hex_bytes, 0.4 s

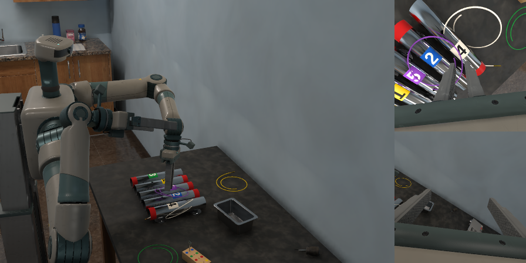R -99 510 1193, 84 29 46, 55 -36 -75, 128. L -102 952 1580, -7 97 -23, -20 -24 -95, 20. Base. Camera 1085, 1 40 92, 100 -2 0

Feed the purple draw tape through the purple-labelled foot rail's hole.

8047FC7FD8008008000008058087FE8107FE7E2D74800800800
